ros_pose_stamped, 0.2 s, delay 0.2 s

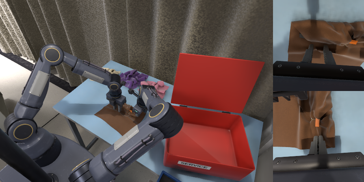R 511 -120 31, -1 24 -97, 100 1 0, 1. L 482 9 25, 0 0 -100, 0 -100 0, 27. Base. Camera -18 -448 868, 59 37 -72, 54 -84 0
right_pose: {position: {x: 0.5110, y: -0.1200, z: 0.0311}, orientation: {x: -0.699, y: -0.705, z: -0.084, w: 0.087}}
right_gripper: {position: 0.0013}
left_pose: {position: {x: 0.4819, y: 0.0093, z: 0.0245}, orientation: {x: -1.000, y: -0.001, z: 0.001, w: 0.002}}
left_gripper: {position: 0.0268}
base: {forward: 0.0000, left: 0.0000, turn_left: 0.000}

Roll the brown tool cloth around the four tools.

right_pose: {position: {x: 0.5110, y: -0.1199, z: 0.0311}, orientation: {x: -0.699, y: -0.704, z: -0.083, w: 0.087}}
right_gripper: {position: 0.0000}
left_pose: {position: {x: 0.4814, y: 0.0094, z: 0.0189}, orientation: {x: -1.000, y: 0.000, z: 0.000, w: 0.002}}
base: {forward: -0.0001, left: -0.0001, turn_left: 0.000}
